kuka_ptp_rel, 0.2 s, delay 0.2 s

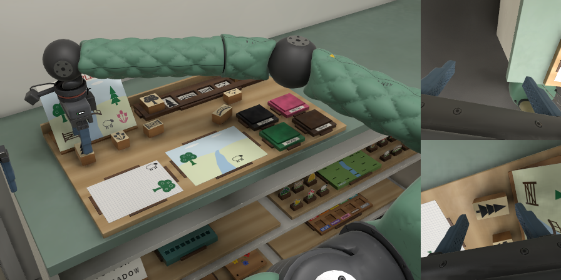R joints 96 -16 -86 59 93 -94 -18, 745 427 75, 0 0 -100, 100 7 0, 76. L joints -56 89 76 113 97 -109 22, 553 646 149, 0 0 -100, 0 -100 0, 110. Torso joints 447. Base. Camera -177 513 719, 73 -34 -60, -42 -91 -1

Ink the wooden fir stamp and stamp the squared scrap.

R: PTP_REL {A1 -0.62, A2 0.03, A3 -0.30, A4 0.15, A5 -0.43, A6 0.41, A7 0.06}
